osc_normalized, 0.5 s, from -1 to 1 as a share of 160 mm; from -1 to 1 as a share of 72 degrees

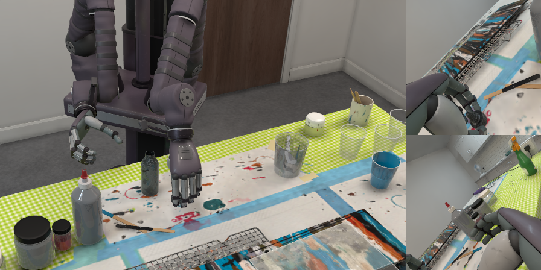R 583 144 108, 40 89 -21, 91 -41 1, 74, tips 15 -3 139, 21 87 140, 4 86 141, -12 87 136, -27 89 121. L 652 374 59, 0 0 -100, -88 -48 0, 22, tips 16 -23 139, 21 -61 141, 4 -60 141, -12 -54 136, -27 -57 121. Camera 1687 717 977, -80 -22 -55, -30 95 5

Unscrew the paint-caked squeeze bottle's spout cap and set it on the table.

[0.068, -0.389, 0.179, -0.058, 0.039, -0.125, -0.30, 0.000, 0.000, 0.000, 0.000, 0.000, 0.000, 0.000, 0.000, 0.000, 0.000, 0.000, 0.000, 0.000, 0.000, 0.000, 0.001, 0.001, -0.168, 0.000, 0.000, 0.000, 0.86, -0.013, 0.037, 0.018, 0.005, -0.017, 0.008, -0.003, -0.012, 0.006, 0.000, 0.000, 0.000, 0.000, 0.000, 0.000]
